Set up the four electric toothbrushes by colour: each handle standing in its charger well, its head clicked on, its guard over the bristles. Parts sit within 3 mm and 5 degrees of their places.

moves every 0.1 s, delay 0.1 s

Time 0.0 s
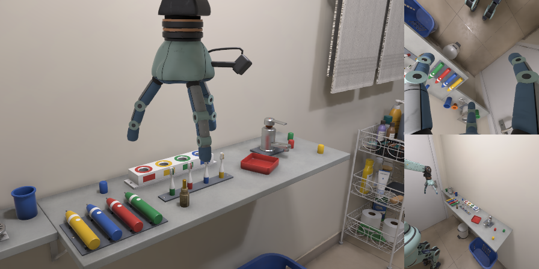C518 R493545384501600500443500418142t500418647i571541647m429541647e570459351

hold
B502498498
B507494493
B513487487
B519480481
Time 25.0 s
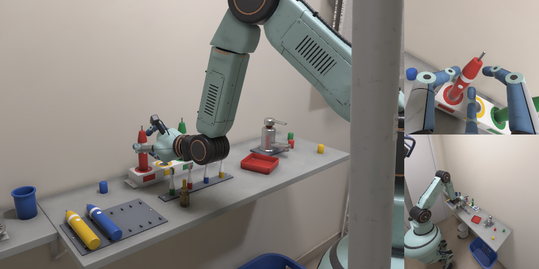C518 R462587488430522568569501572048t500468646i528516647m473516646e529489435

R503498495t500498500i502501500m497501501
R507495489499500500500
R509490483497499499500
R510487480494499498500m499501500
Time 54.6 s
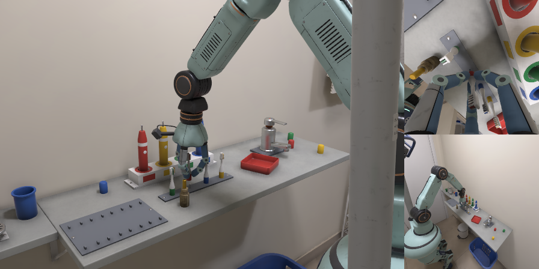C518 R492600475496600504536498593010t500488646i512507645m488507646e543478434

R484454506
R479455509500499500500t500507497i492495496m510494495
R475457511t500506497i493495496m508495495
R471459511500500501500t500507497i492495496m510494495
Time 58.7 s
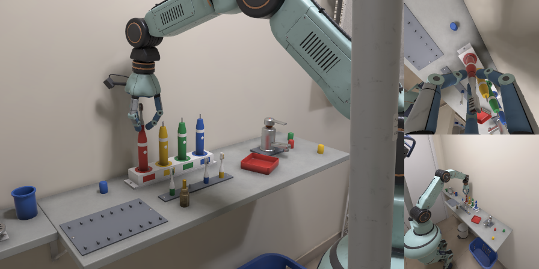C518 R459573487493600504536499593022t500481646i517509646m484509645e532487436

Rm499501501
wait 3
R500493500t500497500i503502500m497502500
R500485500
R500473500
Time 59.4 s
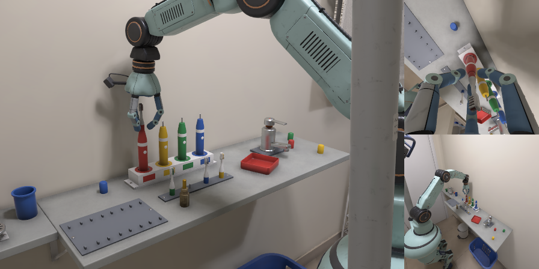C518 R459572487493600504536499593027t500478647i519511646m482511646e533486436

R501464500
R504461496m499500500
R508463491
R514477485500500499500
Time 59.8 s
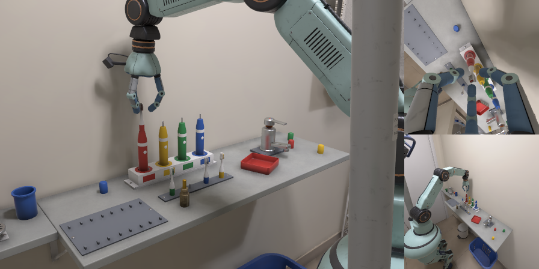C518 R460557486493600504536499593034t500475647i521512646m479513646e535483434

R519496480
R521517477500500499500
R522531476500500498500
R521539478
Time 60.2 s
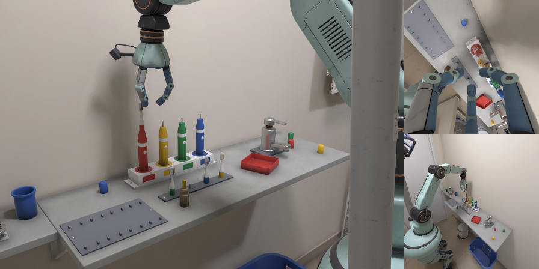C518 R467554478494600504536498593034t500475647i521512646m478513647e543475428

R520543479499500499500
R518545481499499499500
R515545484
R512542488500500499500
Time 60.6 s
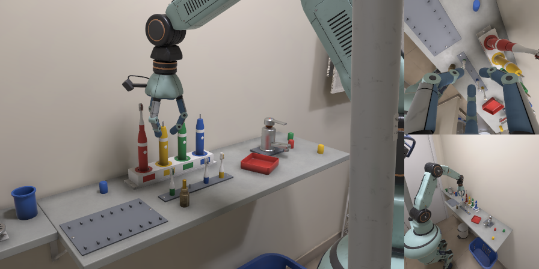C518 R476570470495600504536498593034t500475647i521512646m478513647e546472425

R509536491
R505526494
R502516497
R501508499
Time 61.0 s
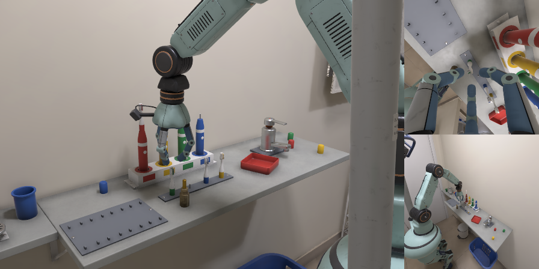C518 R481588465496600504536498593034t500475647i521512646m478513647e543474426

hold
R500501500
hold
hold
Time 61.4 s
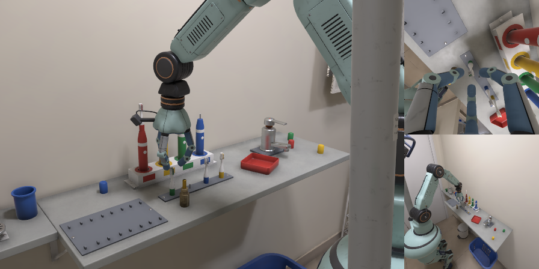C518 R481591465496600504536498593034t500475647i521512646m478513647e543474426

hold
R500505501
R501512501t500506500i495497500m505497500
R501520500t500503500i499499500m502499500
R500526500t500505498i494496498m506496498
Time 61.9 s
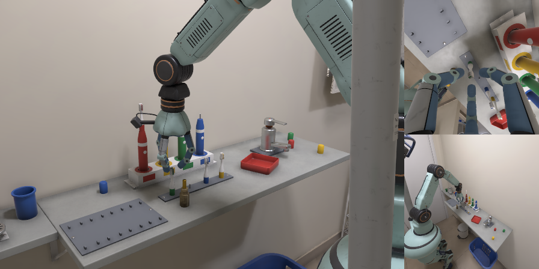C518 R481593465496600504536498593032t500477647i521512647m479512647e542475427

R500529500t500505500i496498500m504498500
R500528500
R500522500t500503501i497499501m503499501
R500515500t500503500i496498500m504498500
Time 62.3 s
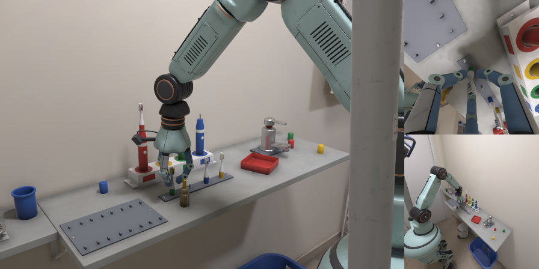C518 R481603465497600504536498593021t500482646i516509646m484509646e537480431

R501507500t500503499i497498499m503498499
Rt500507497i492495496m508495496
R500500500t500508496i491495495m509494495
Rt500506498i494496497m507496497
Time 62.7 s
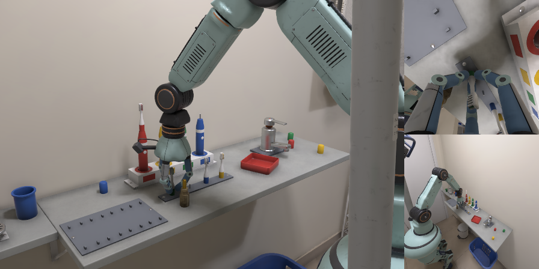C518 R482609465496600504536498593012t500486646i512507646m487508646e535482432

Rt500506497i493496496m508495496
hold
hold
R500494500
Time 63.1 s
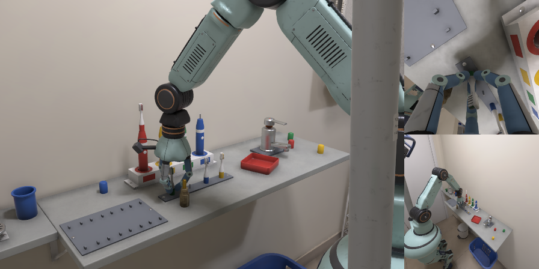C518 R482609465496600504536498593011t500487646i511507645m488507646e535482432

R500486501
R500476503
R500468507
R502462512
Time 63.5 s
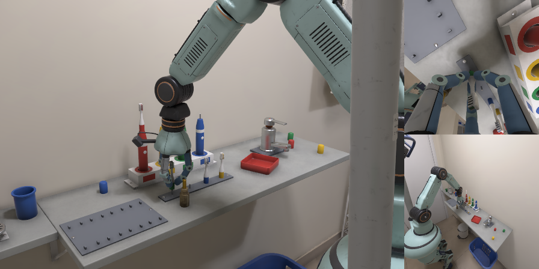C518 R481603466496600504536498593010t500487646i511507645m488507646e538479430

R503458517
R503458522
R503460526
R504463530t500507497i492495496m509495495
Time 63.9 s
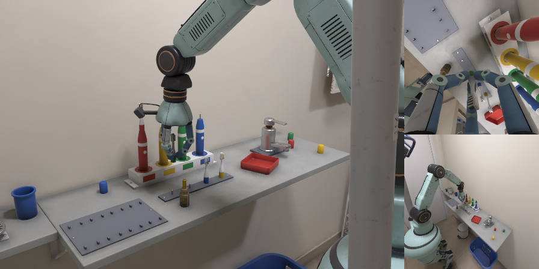C518 R482585473496600504536498593010t500487646i511507645m488507646e544474429

R505465533t500506498i493496497m508496496
R505467535500500500500t500506497i493496496m508495495
R505469537m507495496
R505474539t500506497
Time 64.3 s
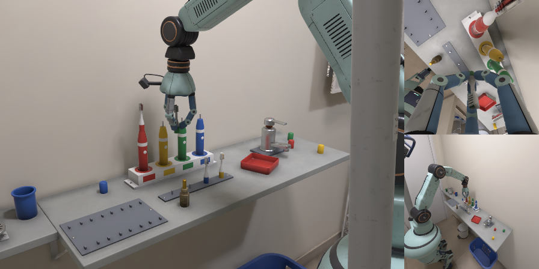C518 R484569487496600504536498593010t500487646i511507646m488507646e547474431

R505479538500500500500i492496496m508495496
R505487533i493496496m507496496
R504495527
R503501518
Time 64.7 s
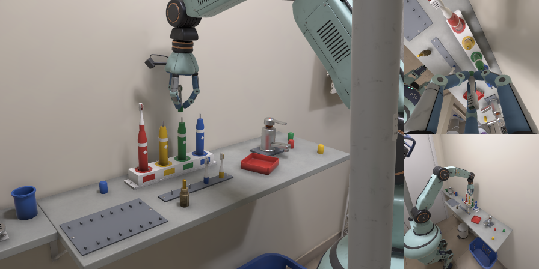C518 R485560503496600503536499593010t500487646i511507645m488507646e546479439

R501504510
R500503504
hold
R500501500
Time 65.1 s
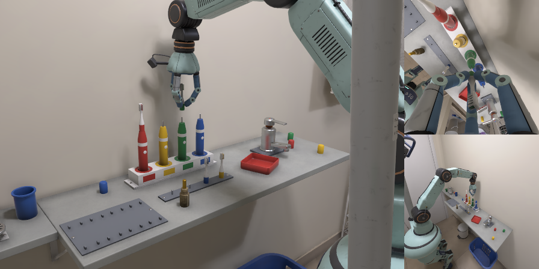C518 R486561509496600503536498593010t500487646i511507645m488507645e545481442

hold
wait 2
R500502501500500501500
R501505501
R501508501
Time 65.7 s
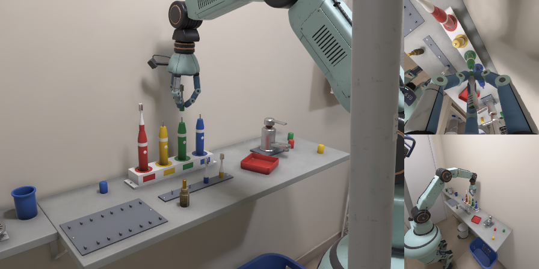C518 R486562509495600503536499593010t500487646i511507645m488507645e545481442

R500510501500501501500
R500512501
R500512500
R500511500
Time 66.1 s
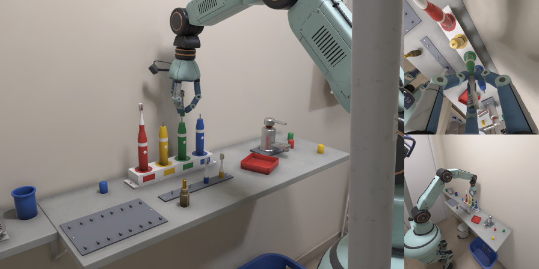C518 R486567509494600503537499593010t500487646i511507645m488507645e545482443

R500511500
R500512500
R500512500t500507497i492495496m509495496
R500511500t500508496i490495495m510494495
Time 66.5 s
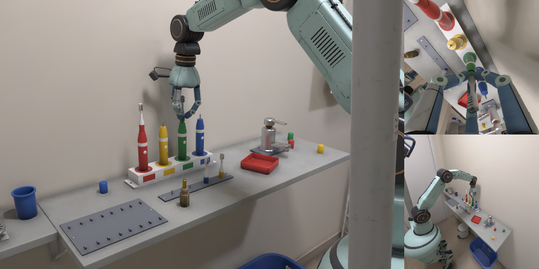C518 R486571509494600503537499593010t500487646i511507645m488507645e545483444

R499509500t500509496i489494494m511494494
R500507500
Rm510494495
Ri488494494
hold
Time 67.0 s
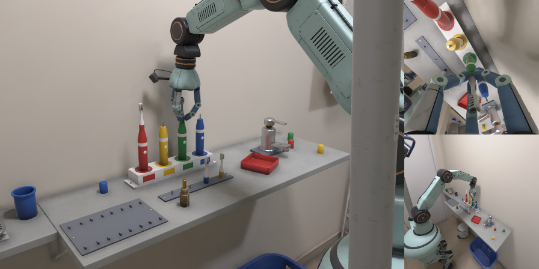C518 R486572509494600504537499593009t500488645i512507645m489507644e544483444

Rt500506498i491495496m507496497
R500504500t500502499i497498499m503499499
R500501500t500499500i501500500m499500500
Rt500497500i502502500m497501500
Rt500495500i504502500m496502500
hold
Rt500497500i502501500
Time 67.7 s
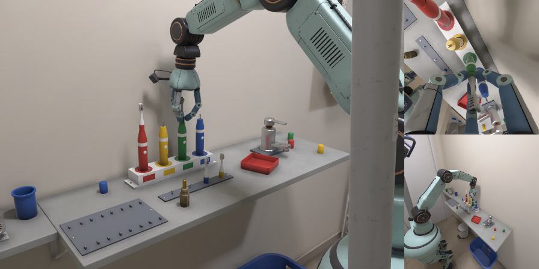C518 R486572509494600503537499593015t500485646i514508645m487508645e544483444

Rt500497500i502501500m498501501
Rt500497501i502502501m497502502
hold
Rt500498501m498501501
hold
Ri501500500
R500499500t500496500i504502500m496502500
R500493500
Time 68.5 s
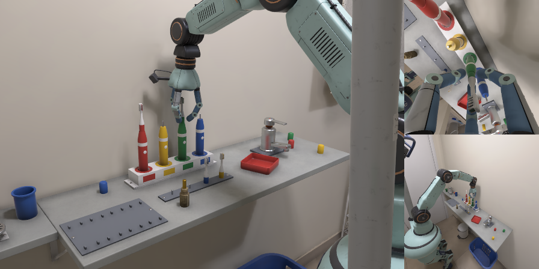C518 R486572509494600503537499593026t500479647i518510646m482510647e544483444

R500485500
R500473500
R501463499
R504460495
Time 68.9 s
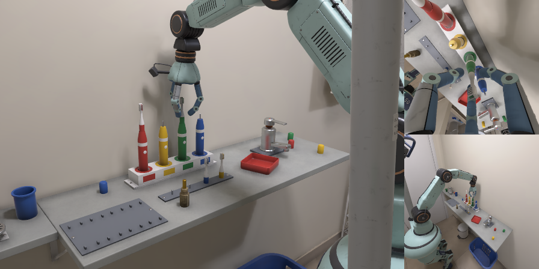C518 R486566509494600503537499593034t500475647i522512646m479512647e545482443

R507464490
R511478483
R515497477500499499500
R518516474
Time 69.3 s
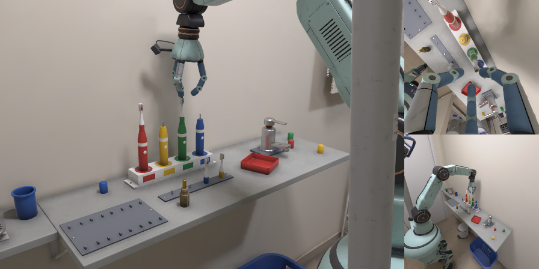C518 R488552506494600504537499593034t500475647i522512647m478512647e550476437

R519530474500500499500
R518539475
R516544476500500499500
R514545479
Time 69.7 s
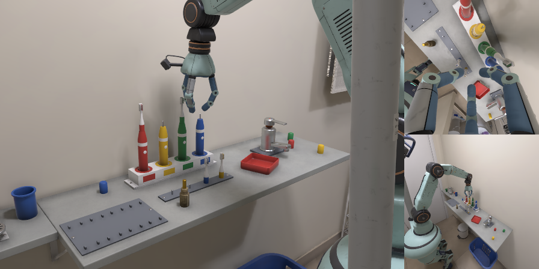C518 R497560495495600504536498593034t500475647i522512647m478512647e555470430

R512545482
R510542486
R507537489500500499500
R504525494
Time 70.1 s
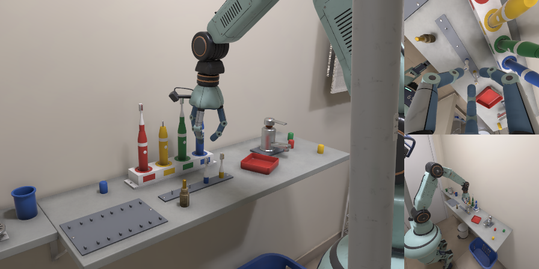C518 R504582486496600504536498593034t500475647i522512647m478512647e555470430

R502516497
R501508499
R500503500
hold
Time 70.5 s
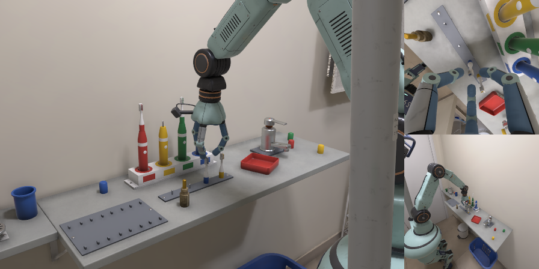C518 R505590484497600504536497593034t500475647i522512647m478512647e553472432

R500500500
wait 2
R500505500
R500512500t500506500i495497500m505497500
R500520500t500504500i498499500m502499500
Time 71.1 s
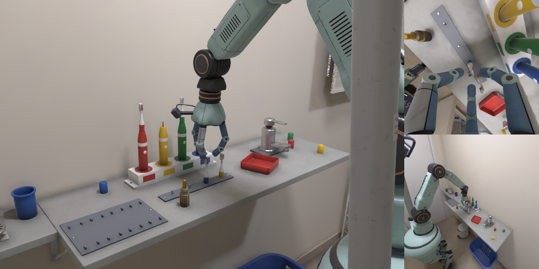C518 R505591484497600504536497593034t500475647i522512647m478512647e553472432

R500527500t500505498i494496497m507496497
R500529500t500505500i496498500m505497500
R500528500m503498501
R500522500t500503501m502499501
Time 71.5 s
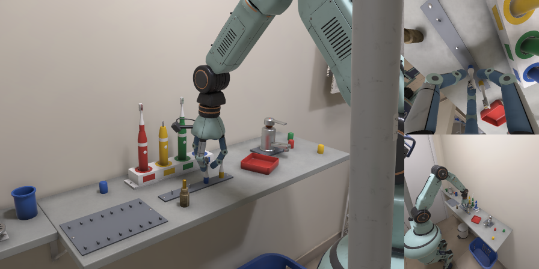C518 R505602484497600504536497593021t500481646i516509645m484509645e548476437

R500515500t500504500i496498500m504498500
R500507500t500502499i498499499m502499499
Rt500506498i493496497m507496497
Rt500507496i491495495m510494495
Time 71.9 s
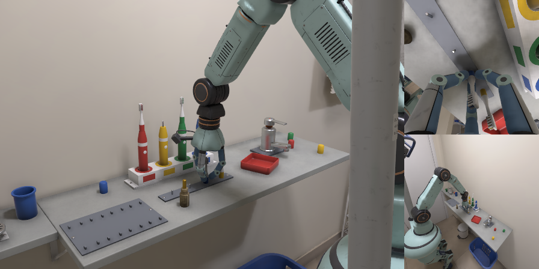C518 R505609484497600504536497593014t500486646i514508646m487508646e546480440

Rt500504498i496497498m505497497
Rt500504498i495497498m506496497
Rt500505498i494496497m507496496
Rt500506497i493496496m508495496
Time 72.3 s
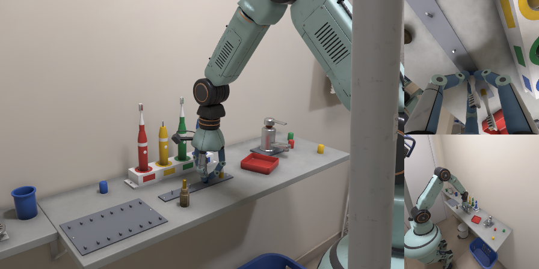C518 R505609484497600504536497593011t500487646i512507645m488507646e546480440

hold
hold
R500493501
R500485501
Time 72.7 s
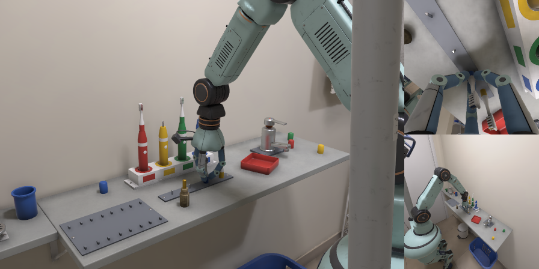C518 R505609484497600504536497593010t500487645i512507645m488507646e546480440

R499474503
R499464507
R499457512500500501500
R498455517
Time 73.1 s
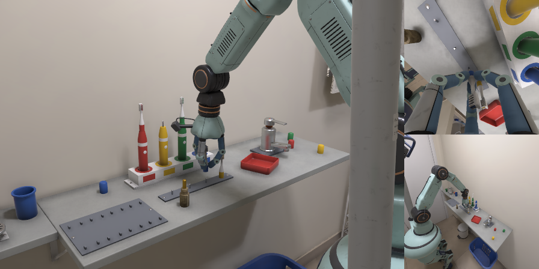C518 R504598485496600504536497593010t500487645i512507645m488507646e550475436

R498455522
R497457527501500500500t500507497i492495495m509495495
R496459531501500501500t500508497i490495495m510494495
R496461533t500507497i492496495m509495495
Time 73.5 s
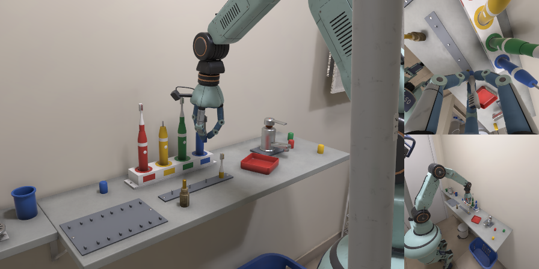C518 R503578495495600505536497593010t500487645i512506645m488507646e554472434

R496465535501500501500t500506497i493496496m508495496
R496470537t500507497i491495496m509494495
R497480534t500508496i490494494m511493494
R498490528501501500500i489494494
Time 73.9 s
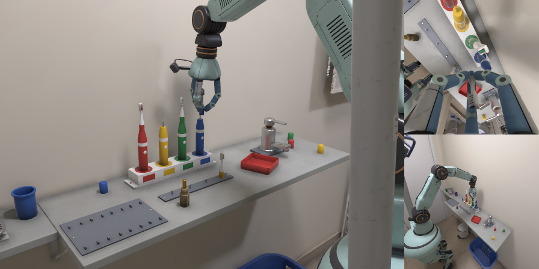C518 R501563510494600506536497593010t500487646i512507645m488507646e554475439

R498498518
R499502510501500501500t500507497i491495495m509495495
R500502505t500505497i493496496m507496496
R500502502
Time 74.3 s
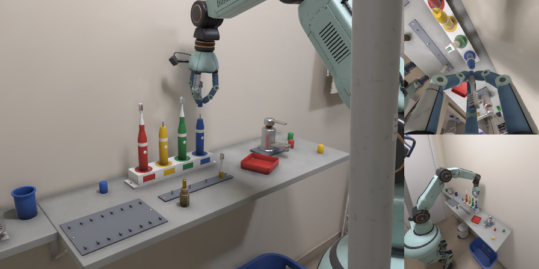C518 R500561519493600506537496593010t500487646i511507645m489506646e552479444

hold
hold
hold
R500502500
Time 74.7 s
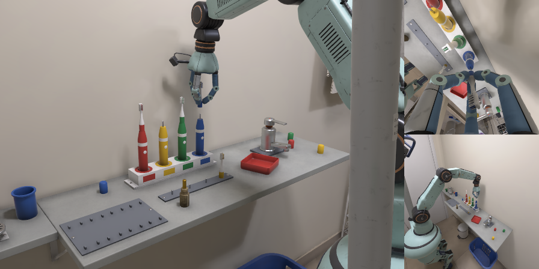C518 R500561520493600507537496593010t500487645i511506645m488506646e552480445

R500505501499500499500
R500509502498500499500
R500512502
R501512501499500500500
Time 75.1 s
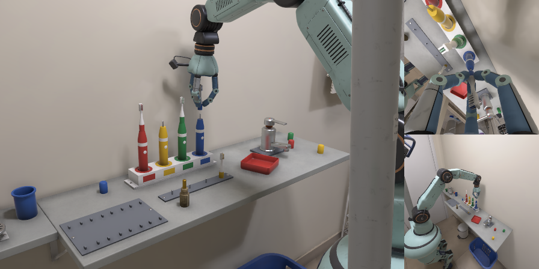C518 R500564520494600505537497593010t500487645i511506645m488506646e551481446

R501511500
R500511500
R500512500
R500512500
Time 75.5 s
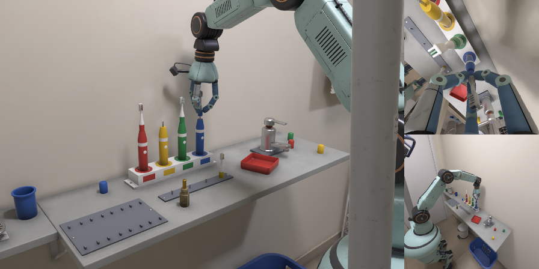C518 R500569520494600504537498593010t500487645i511506645m488506645e551482447

R500512501t500507498i492495496m508495496
R500511500t500507497i490494495m509494495
R500510500t500509496i489494494m511494494
hold
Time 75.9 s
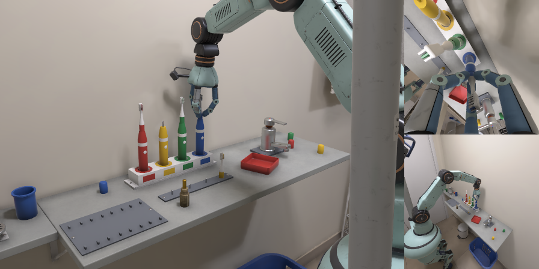C518 R500572520494600505537498593010t500487646i512506645m489506645e550483448

Rm510494495
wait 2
R500504500t500504498i494497497m505497498
R500501500t500500501i499500500m501500500
Rt500498500i502501500m498501500
Rt500496500i503502500m497502500
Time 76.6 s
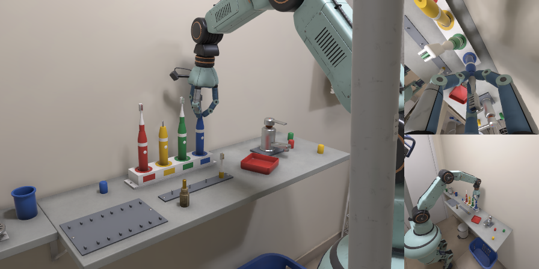C518 R500572520494600505537498593011t500487646i513507645m489506645e550483448

Ri503502500m497502500
Rt500497500i502501500
Rt500497501i502501501m497502501
Rt500496501i502501501m497502501
Ri502502501m497502501
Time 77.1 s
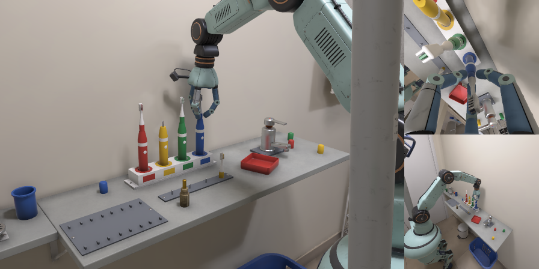C518 R500572520494600504537498593021t500481646i517509646m484509645e550483448

Rm497502501
Rt500499500i501501501
Rt500499500
R500499500t500496500i504502500m496502500
R500493500
R500485501t500497500
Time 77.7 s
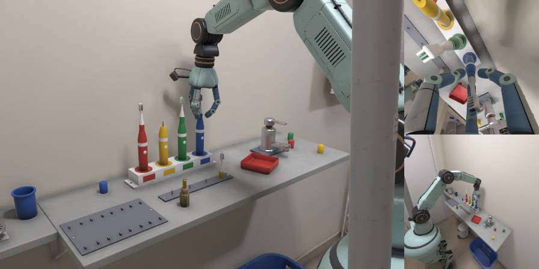C518 R500572520494600504537498593030t500477646i520511647m480511646e550483448

R500473500
R500464499
R503460494500500499500
R506464489
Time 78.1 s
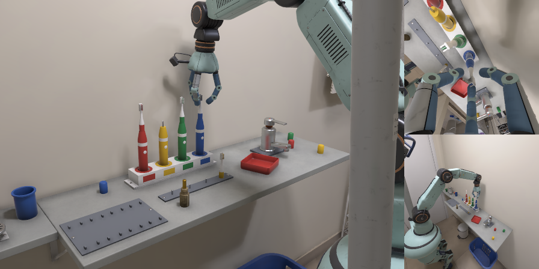C518 R500559520494600505537498593034t500475646i522513646m478512646e551481446

R510478482
R514496476
R516516473499500499500
R516531472
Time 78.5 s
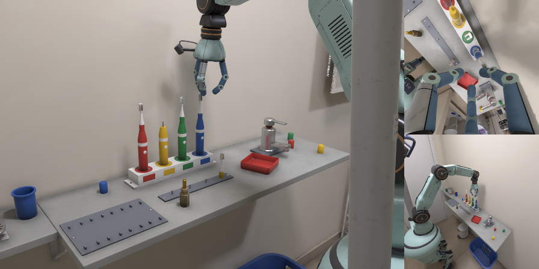C518 R505552513495600505537497593034t500475646i522513646m478512646e556474438

R515539473
R514542475
R512544478500499499500
R511546481
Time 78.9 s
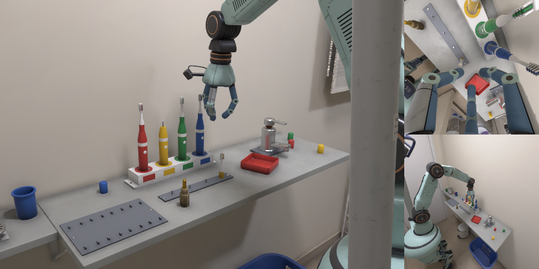C518 R512570500496600504536498593034t500475646i522513646m478512646e560469432

R509543485
R506537489
R503526493
R502516497
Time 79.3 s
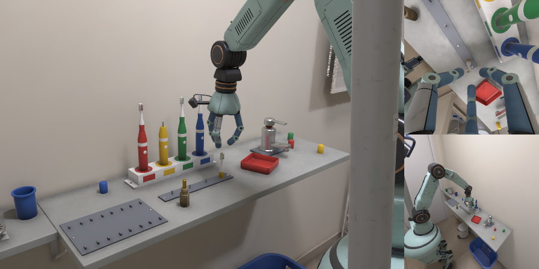C518 R516587494496600504535497593034t500475646i522513646m478512646e558471434

R501508499
hold
R500501500
hold
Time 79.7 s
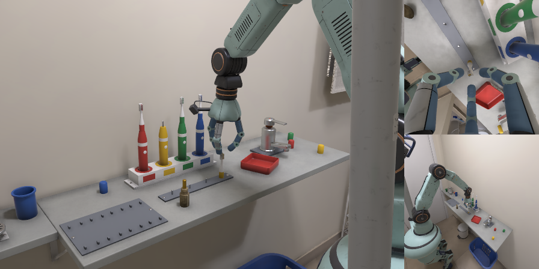C518 R516590493496600504535497593034t500475646i522513646m478512646e557472435

hold
hold
R500505500
R500512500t500506500i495497500m504498500
R500520500t500512500i490494500m510495500
